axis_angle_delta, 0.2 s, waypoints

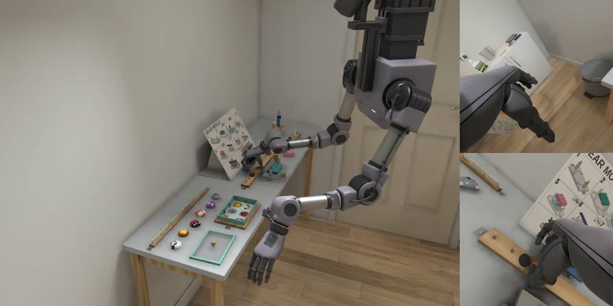R 481 -408 54, 3 -2 -100, 89 -45 3, 26, tips 16 17 109, 23 73 109, 5 43 74, -11 40 66, -27 38 59. L 590 425 118, 2 0 -100, -74 -67 -1, 96, tips 15 12 123, 26 -105 124, 5 -106 125, -16 -106 122, -40 -102 103. Base. Camera 812 1446 1048, -10 -90 -43, -99 12 -2

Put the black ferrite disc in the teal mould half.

right position: -0.1 0.1 -2.9; rotation: -0.85 0.32 -0.42 0.5; gripper: 2.6; thumb: 0.0 0.3 -0.1; index: 0.0 0.1 0.0; middle: 0.0 0.0 -0.1; ring: 0.0 0.0 0.0; little: 0.0 0.0 0.1
left position: 0.0 0.0 0.0
base: 0.0 0.0 0.0
